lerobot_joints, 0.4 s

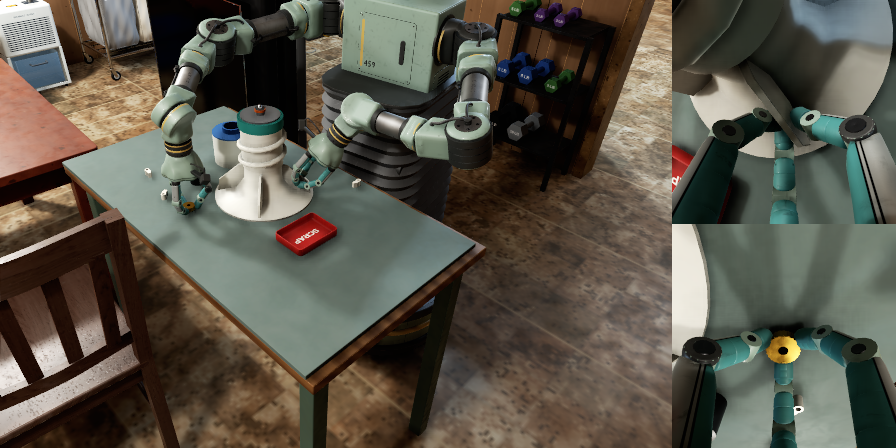R joints 90 21 -111 52 -103 88 -138, 645 -214 776, 0 0 -100, 78 -63 0, 22, tips 0 -20 146, 16 9 146, -17 9 146. L joints 79 27 -97 126 -154 74 -57, 433 -34 803, 33 -47 -82, -82 -57 0, 0, tips 0 14 145, 5 -2 145, -4 -2 145. Torso joints 271. Base. Camera 1353 663 1550, -67 -43 -61, -56 83 3
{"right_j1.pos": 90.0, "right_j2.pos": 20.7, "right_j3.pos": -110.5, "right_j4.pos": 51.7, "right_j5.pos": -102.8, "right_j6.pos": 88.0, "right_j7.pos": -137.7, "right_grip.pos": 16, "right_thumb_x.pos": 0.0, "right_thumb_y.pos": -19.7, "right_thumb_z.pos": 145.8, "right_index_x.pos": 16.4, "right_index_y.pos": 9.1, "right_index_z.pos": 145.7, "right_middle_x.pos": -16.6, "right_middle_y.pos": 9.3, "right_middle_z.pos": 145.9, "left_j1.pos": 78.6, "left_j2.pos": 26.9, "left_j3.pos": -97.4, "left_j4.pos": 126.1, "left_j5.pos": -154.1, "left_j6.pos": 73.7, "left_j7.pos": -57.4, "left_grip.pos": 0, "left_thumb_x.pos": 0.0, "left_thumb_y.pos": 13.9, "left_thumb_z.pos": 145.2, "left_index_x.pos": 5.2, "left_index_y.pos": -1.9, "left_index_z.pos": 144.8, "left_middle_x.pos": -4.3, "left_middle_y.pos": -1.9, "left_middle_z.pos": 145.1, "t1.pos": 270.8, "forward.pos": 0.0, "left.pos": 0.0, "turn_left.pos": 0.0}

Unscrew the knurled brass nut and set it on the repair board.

{"right_j1.pos": 90.0, "right_j2.pos": 20.6, "right_j3.pos": -110.5, "right_j4.pos": 51.7, "right_j5.pos": -102.8, "right_j6.pos": 88.0, "right_j7.pos": -137.7, "right_grip.pos": 22, "right_thumb_x.pos": 0.0, "right_thumb_y.pos": -25.8, "right_thumb_z.pos": 145.9, "right_index_x.pos": 21.6, "right_index_y.pos": 12.1, "right_index_z.pos": 146.0, "right_middle_x.pos": -21.8, "right_middle_y.pos": 12.2, "right_middle_z.pos": 146.0, "left_j1.pos": 78.7, "left_j2.pos": 27.2, "left_j3.pos": -97.4, "left_j4.pos": 125.8, "left_j5.pos": -153.3, "left_j6.pos": 73.3, "left_j7.pos": -58.0, "left_grip.pos": 8, "left_thumb_x.pos": 0.0, "left_thumb_y.pos": 19.9, "left_thumb_z.pos": 145.4, "left_index_x.pos": 13.0, "left_index_y.pos": -6.0, "left_index_z.pos": 145.0, "left_middle_x.pos": -11.8, "left_middle_y.pos": -5.5, "left_middle_z.pos": 145.2, "t1.pos": 270.7, "forward.pos": 0.0, "left.pos": 0.0, "turn_left.pos": 0.0}
